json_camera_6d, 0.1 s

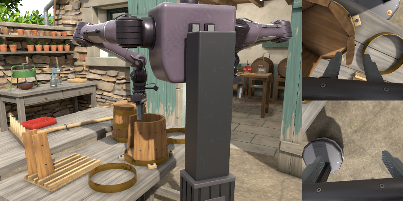R 465 -25 1498, 1 98 19, 96 -6 26, 110. L -54 82 1305, 5 99 10, -22 11 -97, 40. Base. Camera 594, -1 -98 -19
{"right": {"position": [0.465, -0.025, 1.498], "rotation": [-0.270, -0.181, 0.946, 0.963, -0.057, 0.264], "gripper": 0.110}, "left": {"position": [-0.054, 0.082, 1.305], "rotation": [0.975, -0.022, -0.220, -0.216, 0.107, -0.970], "gripper": 0.040}, "base": [0.000, 0.000, 0.000]}

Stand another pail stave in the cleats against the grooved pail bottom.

{"right": {"position": [0.466, -0.025, 1.498], "rotation": [-0.270, -0.181, 0.946, 0.963, -0.057, 0.263], "gripper": 0.110}, "left": {"position": [-0.061, 0.064, 1.301], "rotation": [0.987, -0.034, -0.156, -0.152, 0.108, -0.982], "gripper": 0.040}, "base": [0.000, 0.000, 0.000]}
